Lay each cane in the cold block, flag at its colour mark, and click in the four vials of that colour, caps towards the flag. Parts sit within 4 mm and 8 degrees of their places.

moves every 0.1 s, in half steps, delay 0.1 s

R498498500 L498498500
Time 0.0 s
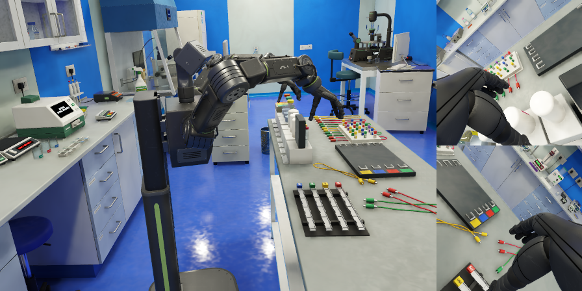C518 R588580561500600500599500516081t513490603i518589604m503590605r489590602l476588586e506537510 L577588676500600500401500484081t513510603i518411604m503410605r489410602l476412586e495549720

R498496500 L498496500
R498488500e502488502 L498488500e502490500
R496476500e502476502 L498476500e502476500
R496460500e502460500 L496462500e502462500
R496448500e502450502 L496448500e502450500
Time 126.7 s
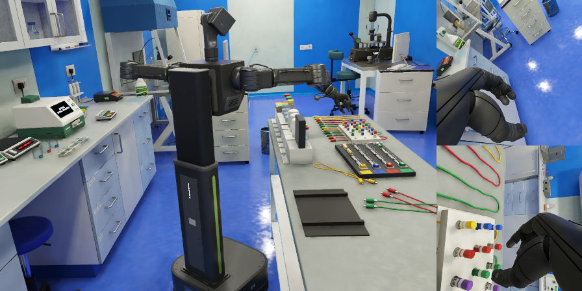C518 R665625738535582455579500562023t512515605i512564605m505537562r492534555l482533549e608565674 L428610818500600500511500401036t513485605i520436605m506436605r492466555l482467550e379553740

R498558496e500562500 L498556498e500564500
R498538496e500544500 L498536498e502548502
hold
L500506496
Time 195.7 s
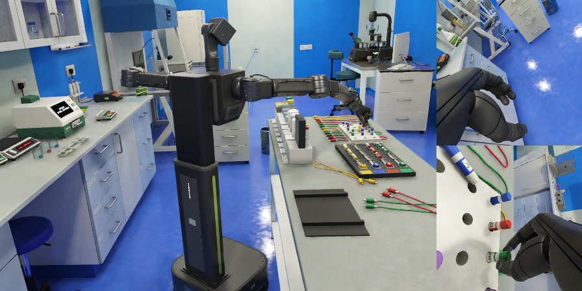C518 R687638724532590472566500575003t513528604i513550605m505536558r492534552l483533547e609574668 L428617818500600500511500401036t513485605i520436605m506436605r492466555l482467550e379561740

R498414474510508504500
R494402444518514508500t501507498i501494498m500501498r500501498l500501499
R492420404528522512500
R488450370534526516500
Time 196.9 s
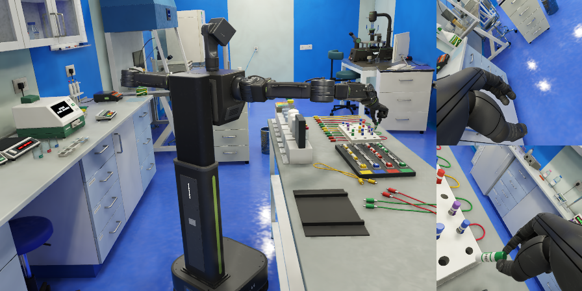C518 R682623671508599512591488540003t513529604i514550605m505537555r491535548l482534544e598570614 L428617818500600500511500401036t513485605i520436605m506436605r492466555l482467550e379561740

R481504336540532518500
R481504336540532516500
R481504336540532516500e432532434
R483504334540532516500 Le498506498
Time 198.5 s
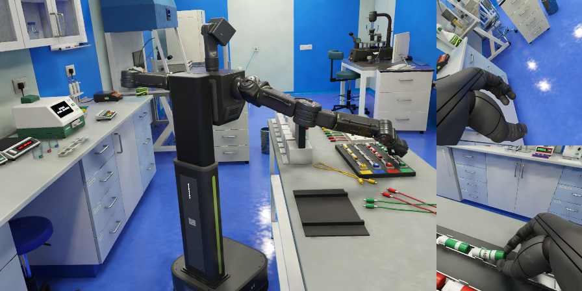C518 R676640616501582557600500497003t513529604i514550605m505537555r491535548l482534544e581586598 L428617817500600500511500401036t513485605i520436605m506436605r492466555l482467550e379562740

hold
hold
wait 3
R498502502t501503499i500497499
Rt501500500i500499500
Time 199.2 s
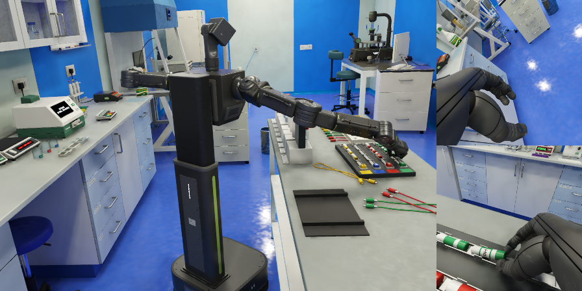C518 R676641616501582557600500497003t513529604i514550605m505537555r491535548l482534544e581586598 L428617817500600500511500401036t513485605i520436605m506436605r492466555l482467550e379562740

Rt500499500i500501500
R500498502t500498500i500502500
R500488504t500498500i500502500
R500478508t500498500i500502500
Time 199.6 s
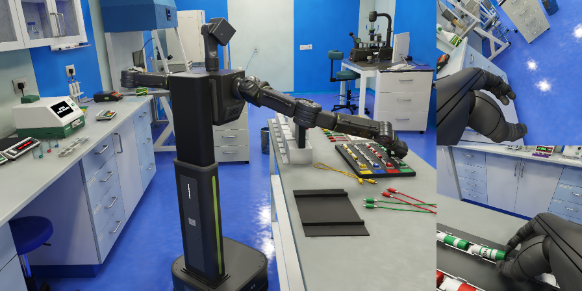C518 R676641616501582557600500497005t513527604i513552605m505537555r491535548l482534544e581586598 L428617817500600500511500401036t513485605i520436605m506436605r492466555l482467550e379562740

R500478508t500498500m500500502r500500501l500500501
R498484504t500498500i500502500m500499504r500500503l500498502
R498492502i499502500m500500503l501498503
Rm500501503r500500502
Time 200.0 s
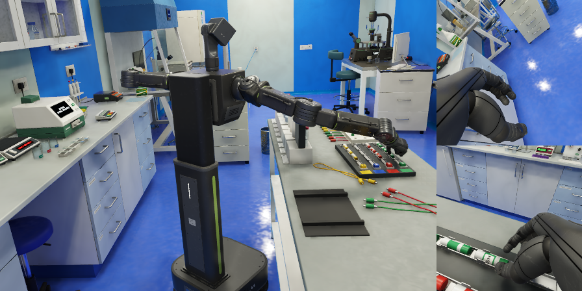C518 R676638617501582557600500497009t513524604i513554605m505537557r491535550l482533545e581585597 L428617817500600500511500401036t513485605i520436605m506436605r492466555l482467550e379562740

Rt500499500m500501503r500500502l501499502
Rm500500502
Rm500500502r500500502l500500502
hold
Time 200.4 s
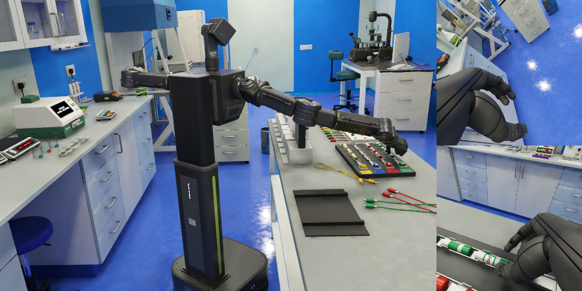C518 R676638617501582557600500497010t513523604i513556605m505537560r491535553l482532548e581585597 L428617817500600500511500401036t513485605i520436605m506436605r492466555l482467550e379562740

Rr500500502
R498500502m500500501l500500501
hold
Rr500499501
Rm500499501
Rl500501500
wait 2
R500496512494500500500t500504500i500496500
R500496522488500500500
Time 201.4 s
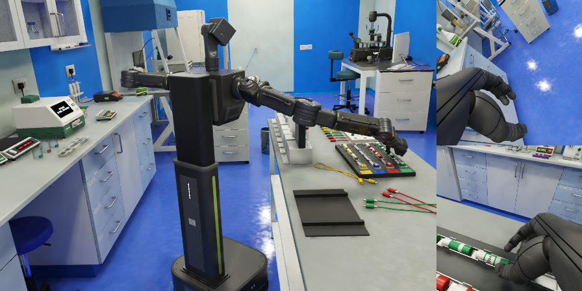C518 R676638617501582557600500497010t513523604i513556605m505536562r491534555l482533550e580585597 L428617817500600500511500401036t513485605i520436605m506436605r492466555l482467550e379562740

R500496526484500500500i500496500
R500498526482500500500t500503500i501496500
R500498522482500500500t500503500i501496500
R500500518484500500500i501496500
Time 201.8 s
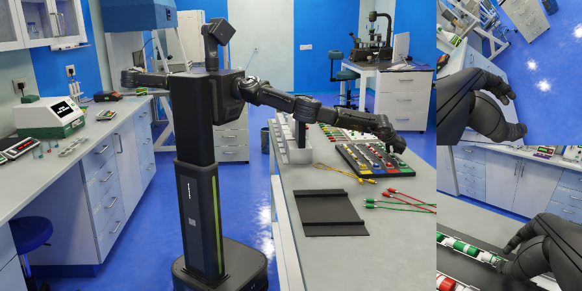C518 R676638620501587549600500497002t513528604i514550605m505536562r491534555l482533550e581581596 L428617817500600500511500401036t513485605i520436605m506436605r492466555l482467550e379562740

R498502516486500500500t500503500i500496500
R498504512488500500500t500503500i500496500
R498504508t500503500i500495500
R500506504t500503501
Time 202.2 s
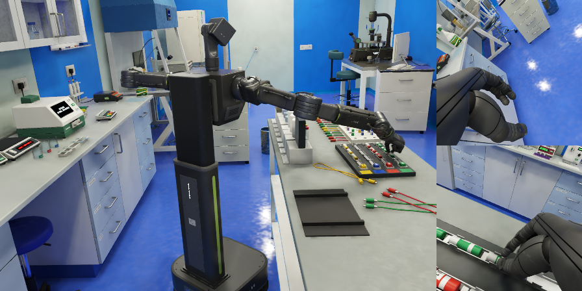C518 R676639622501590543600500497000t513532604i514545606m505536562r491534555l482533550e581579596 L428617817500600500511500401036t513485605i520436605m506436605r492466555l482467550e379562740

R500506502t500503500
R500506500t499504500i500498499
R498504498t500504498i501494498
R498504494t501508497i502490497m500500498r500500498l501500499
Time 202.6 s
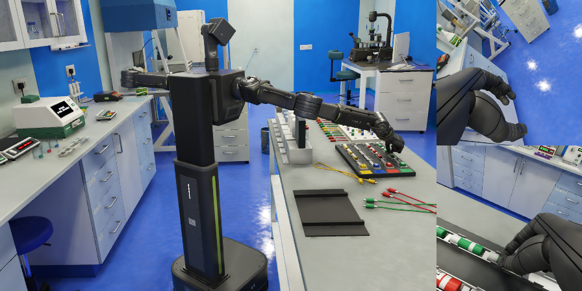C518 R676639622501590543600500497000t513533605i514543605m505536562r491534555l482533550e582579597 L428617817500600500511500401036t513485605i520436605m506436605r492466555l482467550e379561740

R500504492t500511496i502487495m500500497l501500498
R500504490t501510497i502489496r500500497
R498508492t500509497i501493497m500500497l501500498
R498514494t500507498i501497499m500500497r500500498l500500498
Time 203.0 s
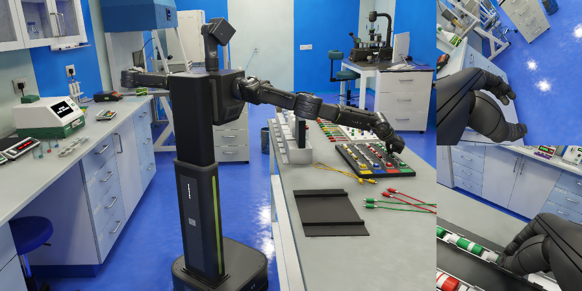C518 R676640621501590543600500497000t514533605i515541605m505536559r491534553l482533548e582579597 L428617817500600500511500401036t513485605i520436605m506436605r492466555l482467550e379562740

R498522496t499511497i501491497r500501498
R498528496t500510497l500501499
R498528496t500511497i502490496m500501499r500501498l500501499
R500528496498500502500t499512496i502488495m500501498l500501499
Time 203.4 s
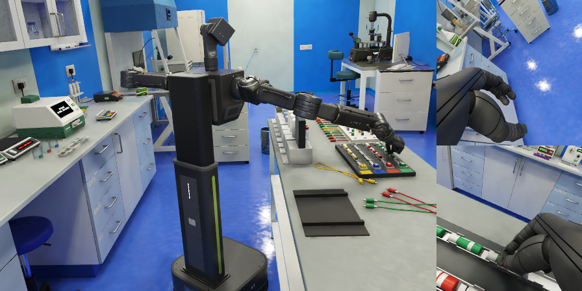C518 R676640621502590543600499497000t514534605i514542605m505536557r492535551l482534546e582579597 L427617818500600500511500401036t513485605i520436605m506436605r492466555l482467550e379561740

Ri502486494r500500498l500500498
Rt498512496m500500498r500501498l500501498
Rm500500498
R500528498
R500520500t498511496r500501499
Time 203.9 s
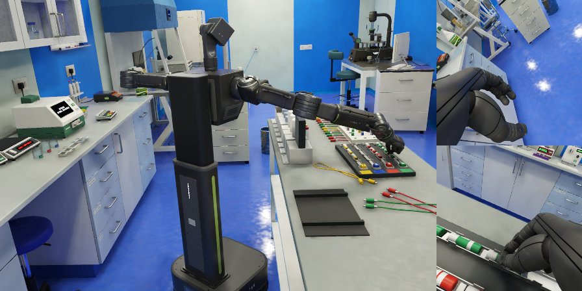C518 R676640621502590543600499497000t515534605i515543606m505537554r492536548l482535544e582580597 L427618818500600500511500401036t513485605i520436605m506436605r492466555l482467550e379561740

R500486504496496502500t498504498i500494498m500500501r500500501l500499501
R502446512490494500500t498491499i499509500m500500505r500500503l501498503
R506428546480486496500t498481500i498521501r500499504l501498506
R510422582470478490500t499482500i498521500m500500505r500498506
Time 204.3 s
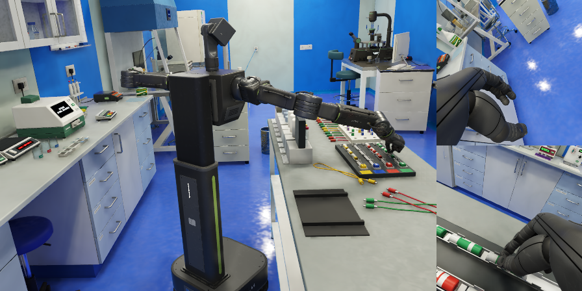C518 R676637622501591541600500499000t513531604i514546606m505537556r492536550l482534545e581579597 L428617817499600500511500401036t513485605i520436605m506436605r492466555l482467550e379562740

R512442618462472486500t499487500m500500502
R514466636460468486500m500499504
R515484646458466486500l500500501
R517492646458466486500
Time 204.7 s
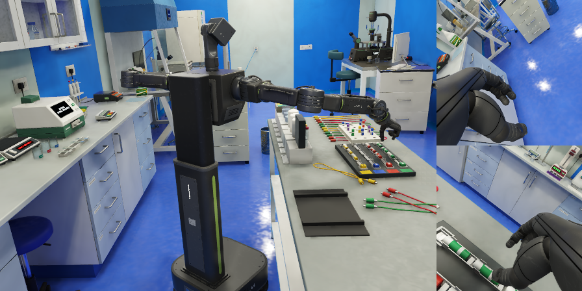C518 R678629638502597523599495513023t512515604i513564606m505536561r492534555l482533550e584574599 L428617817500600500511500401036t513485605i520436605m506436605r492466555l482467550e379562740

R515494648458466486500
R515494648458468484500
R513494648458468484500
R513494648458468484500
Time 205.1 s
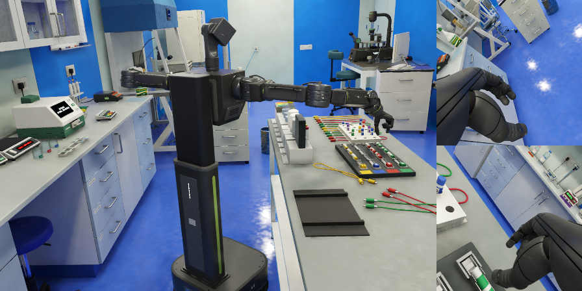C518 R681628662508600498594493534023t512514604i513564606m505536562r492534555l482533550e596571612 L428617817499600500511500401036t513485605i520436605m506436605r492466555l482467550e379562740

R513494648458466486500e562488606
R513496646458466486500e558486616
R513496646458466486500e550484626
R513500642460468486500e542488630 Le500498500
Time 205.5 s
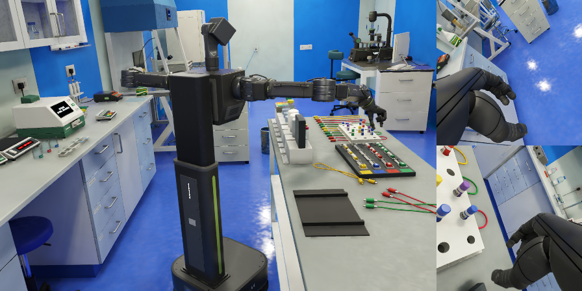C518 R684627684517596479585496552023t512514604i513564606m505536562r492534555l482533550e605569629 L428617818499600500511500401036t513485605i520436605m506436605r492466555l482467550e379561740

R510518620468474488500
R508534592478482490500
R504532554488490494500
R500522526
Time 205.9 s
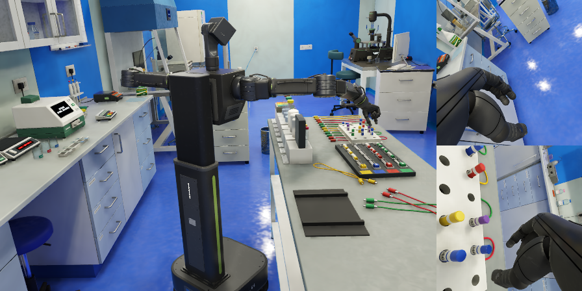C518 R686630699525591468579500561023t512514604i513564606m505536562r492534555l482533550e609569643 L428617818499600500511500401036t513485605i520436605m506436605r492466555l482467550e379561740

hold
hold
hold
hold
R500514498t500503500i500496500
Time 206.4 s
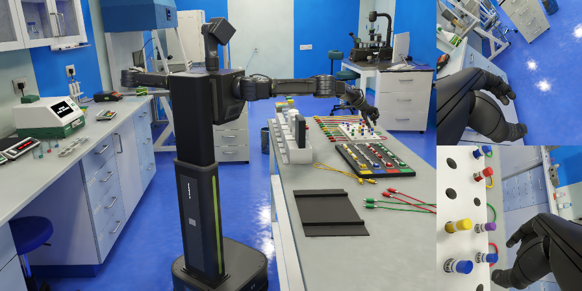C518 R686632701526591467578500562023t512514604i513564606m505536562r492534555l482533550e609570647 L428617818500600500511500401036t513485605i520436605m506436605r492466555l482467550e379561740

R502528498t500509500i500491500
R502534498t500512500i500487500
R500530498t500512500i501488500
R498520498t500504500i500493500
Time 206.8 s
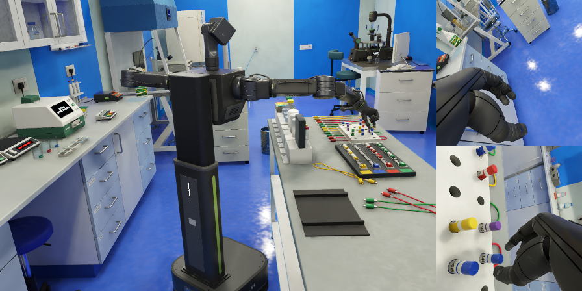C518 R686636701526591467578500562009t512523605i513554606m506536562r492534555l482533550e610572648 L428617818500600500511500401036t513485605i520436605m506436605r492466555l482467550e379561740

R498510498t500504500i500496500
Rt501502499i501496499
Rt501507498i501492497m500500498r500500499l500500498
Rt502507498m500500497r500500497
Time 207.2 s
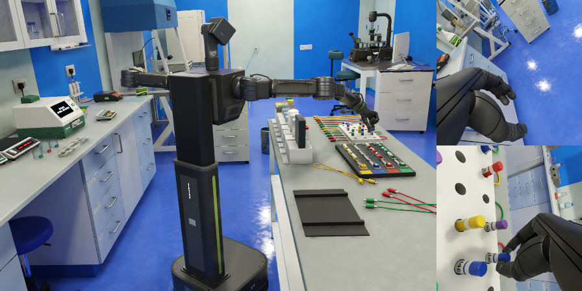C518 R686638701526591467578500562004t512527605i513550606m506536562r492534555l482533550e610573648 L428617818500600500511500401036t513485605i520436605m506436605r492466555l482467550e379561740

Rt501508498i501492498l501500498
Rt502508498m500500497l501500498
Rm500500497r500500498
R500496498r500500498l500500498
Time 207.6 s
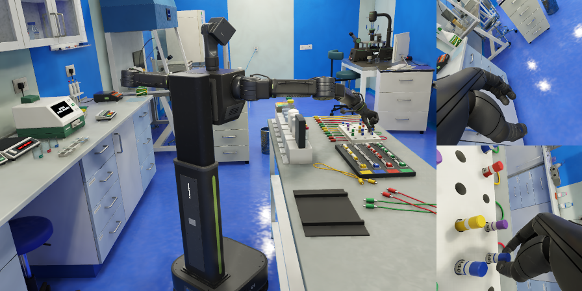C518 R686638701526591467578500562003t512527604i513549606m506536559r492534552l483533547e610573648 L428617818500600500511500401036t513485605i520436605m506436605r492466555l482467550e379561740

R500474498m500500497r500500498l500500498
R498446494502502500500
R492416476510506502500
R482400450518512506500m500501498r500501499l500501499
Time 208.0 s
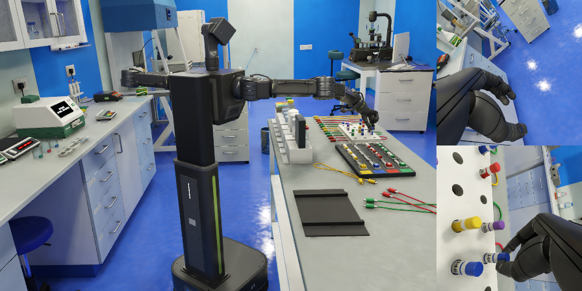C518 R686634701526591467579500562003t513527604i513549606m506536556r492533550l482533545e609571646 L428617818499600500511500401036t513485605i520436605m506436605r492466555l482467550e379561740

R470418414528518510500
R460448382534522512500
R452478360538524514500
R449492350540524514500r500501499l500501499
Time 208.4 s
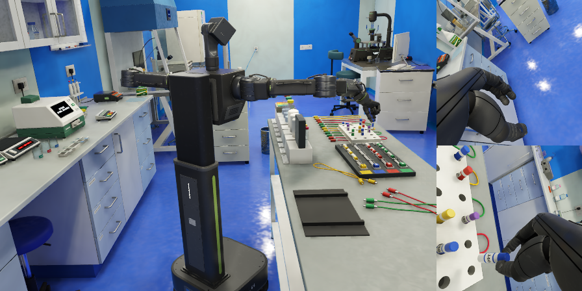C518 R682622689520596478584495554004t513527604i513549606m506538554r492534549l482534545e604569627 L428617818500600500511500401036t513485605i520436605m506436605r492466555l482467550e379561740

R447500346542526514500
R447502344542526514500e406522368
R445502344542526514500e400528380
R445502346542526514500e394534390
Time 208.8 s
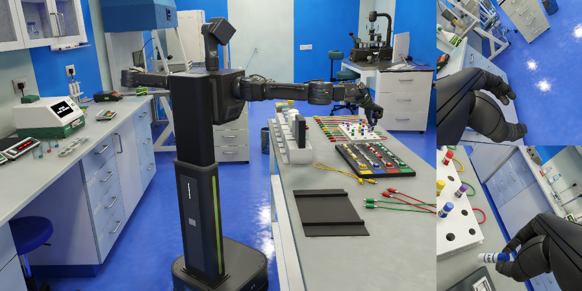C518 R675622669512599495590491543004t513527604i513549606m506538554r492535549l482535544e595570610 L428617818500600500511500401036t513485605i520436605m506436605r492466555l482467550e379561740

R445504346542526514500e390532402
R445506346542526516500e388538416
R445506346542526516500
R445504348542526514500
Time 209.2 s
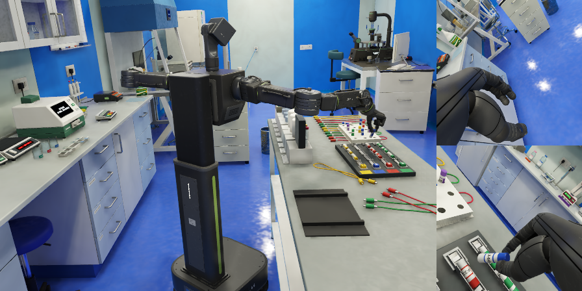C518 R666623644505598518596490526004t513527604i513549606m506538554r492535548l482535544e575577591 L428617817500600500511500401036t513485605i520436605m506436605r492466555l482467550e379561740

R445506348542526514500
R445504348540526514500
R445506348540524514500e418550476
R447512354540524514500
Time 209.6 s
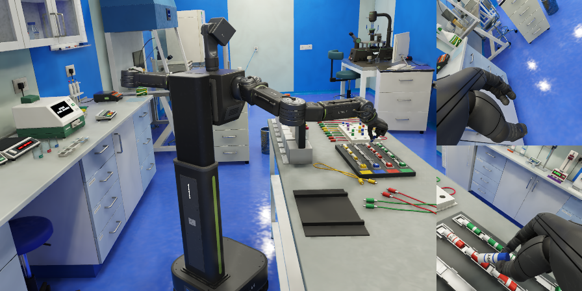C518 R659623624502593536599493513004t513527604i513549606m506538554r492535548l482535544e563581586 L428617817500600500511500401036t513485605i520436605m506436605r492466555l482467550e379561740

R454536376536522512500
R464560406530518510500
R478570442520512506500
R490568472
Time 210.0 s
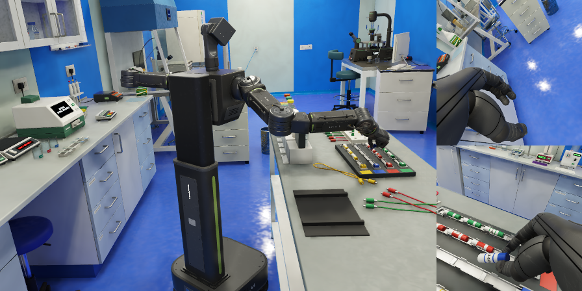C518 R651628603501583555600499499004t513527604i513549606m506538554r492535548l482535544e553591585 L428617817500600500511500401036t513485605i520436605m506436605r492466555l482467550e379561740

R496558490
R500548498
R500540500
R500532500
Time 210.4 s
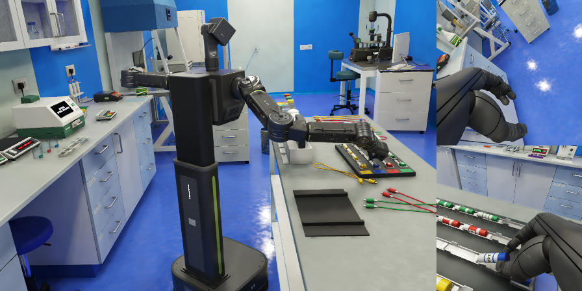C518 R650637601502582558600500497004t513527604i513549606m506538554r492535548l482535544e554595586 L428617817500600500511500401036t513485605i520436605m506436605r492466555l482467550e379561740

hold
hold
hold
hold
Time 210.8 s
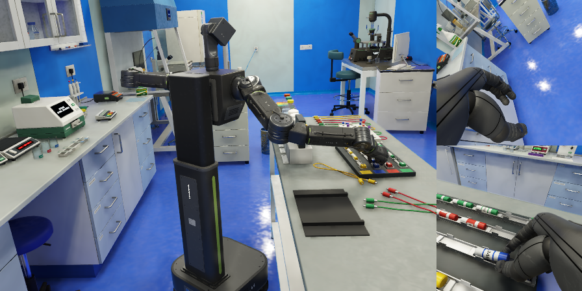C518 R650640601502582558600500497003t513527604i513549606m506538554r492535548l482535544e554596586 L428617817500600500511500401036t513485605i520436605m506436605r492466555l482467550e379561740

hold
hold
hold
R500502502t499508498i501492497
hold
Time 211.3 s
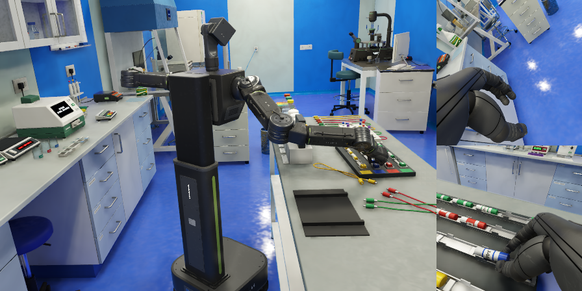C518 R650641601502582558600500497003t513527604i513549606m506538554r492535548l482535544e554596586 L428617817500600500511500401036t513485605i520436605m506436605r492466555l482467550e379561740

hold
hold
R502502500t501505498i501494498
Rt500502500i500498500
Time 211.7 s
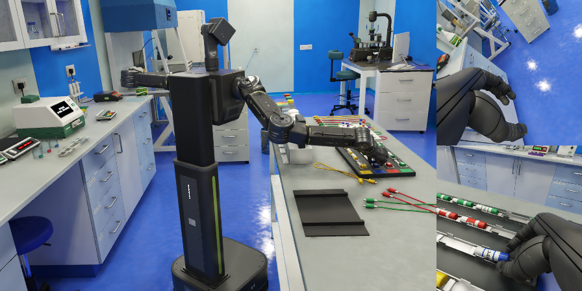C518 R650641601502582558600500497003t512527604i513548606m506538554r492535548l482535544e554596587 L428617817500600500511500401036t513485605i520436605m506436605r492466555l482467550e379561740

Rt500499500i500501500
R500498502t500499500i500501500
R500488506t500498500i500502500
R500478508t500498500i500503500
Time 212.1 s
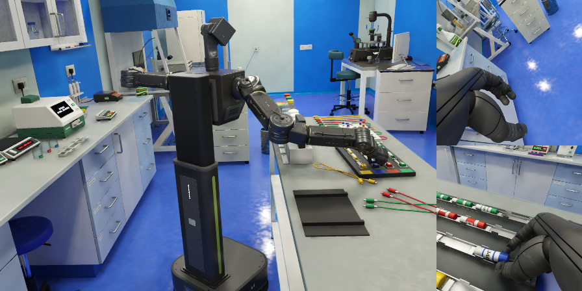C518 R650641601502582558600500497006t512525605i513550606m506538554r492535548l482535544e554596587 L428617817500600500511500401036t513485605i520436605m506436605r492466555l482467550e379561740

Rt500496500i499504500
R500486504t500498500i499505500m500499502r500500502l500499502
Rm500498504r500499504l500499503
R500496502t500501500r500499503
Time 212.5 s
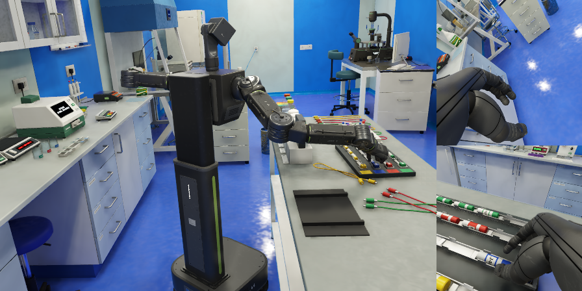C518 R650638601502582557600500497011t512522605i512555606m506537555r492535549l482534545e554595586 L428617817500600500511500401036t513485605i520436605m506436605r492466555l482467550e379561740

Rm500500505l500500503
Rm500501504r500500502l500500501
R500500502498500500500t501504500i501495500m499501504r500500504l501499503
R500500506494500500500t501506500i501492500
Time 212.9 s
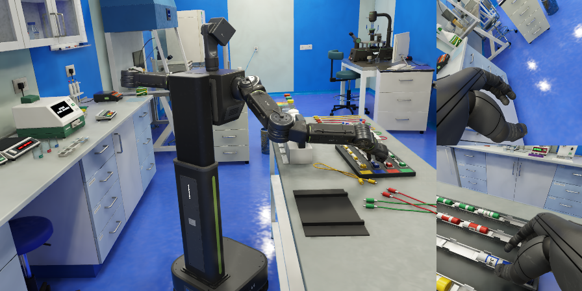C518 R650638602502582557600500497010t512523605i512556606m506536560r492534553l482534548e554595586 L428617817500600500511500401036t513485605i520436605m506436605r492466555l482467550e379561740

R500498510488500500500
R498498514484500502500t500505500i501492499
R498498518482500500500t500505500i501493499
R498500518482500500500t500505500i501494499
